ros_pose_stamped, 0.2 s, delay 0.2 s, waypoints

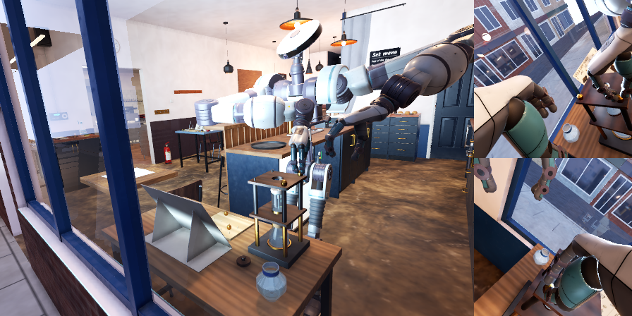R 432 212 1066, 4 1 -100, 98 17 4, 5, tips 22 43 153, 34 67 155, 9 70 155. L 487 393 1155, 19 -17 -97, -74 63 -26, 68, tips 21 -14 153, 34 -102 155, 9 -102 154. Base. Camera 1310 658 1338, -73 -65 -22, -65 76 -6
right_pose: {position: {x: 0.4322, y: 0.2124, z: 1.0663}, orientation: {x: 0.644, y: 0.765, z: 0.017, w: 0.014}}
right_gripper: {position: 0.0050}
right_thumb: {thumb_x: 0.0217, thumb_y: 0.0427, thumb_z: 0.1535}
right_index: {index_x: 0.0336, index_y: 0.0668, index_z: 0.1548}
right_middle: {middle_x: 0.0092, middle_y: 0.0696, middle_z: 0.1554}
left_pose: {position: {x: 0.4866, y: 0.3930, z: 1.1552}, orientation: {x: -0.415, y: 0.901, z: -0.118, w: 0.051}}
left_gripper: {position: 0.0677}
left_thumb: {thumb_x: 0.0213, thumb_y: -0.0140, thumb_z: 0.1532}
left_index: {index_x: 0.0336, index_y: -0.1020, index_z: 0.1546}
left_middle: {middle_x: 0.0087, middle_y: -0.1022, middle_z: 0.1545}
base: {forward: 0.0000, left: 0.0000, turn_left: 0.000}

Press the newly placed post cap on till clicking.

right_pose: {position: {x: 0.4321, y: 0.2124, z: 1.0633}, orientation: {x: 0.644, y: 0.765, z: 0.017, w: 0.014}}
right_gripper: {position: 0.0000}
right_thumb: {thumb_x: 0.0217, thumb_y: 0.0499, thumb_z: 0.1517}
right_index: {index_x: 0.0334, index_y: 0.0644, index_z: 0.1538}
right_middle: {middle_x: 0.0083, middle_y: 0.0646, middle_z: 0.1524}
left_pose: {position: {x: 0.4868, y: 0.3934, z: 1.1549}, orientation: {x: -0.413, y: 0.901, z: -0.119, w: 0.050}}
left_gripper: {position: 0.0679}
left_thumb: {thumb_x: 0.0213, thumb_y: -0.0141, thumb_z: 0.1533}
left_index: {index_x: 0.0336, index_y: -0.1022, index_z: 0.1546}
base: {forward: -0.0005, left: 0.0005, turn_left: 0.000}
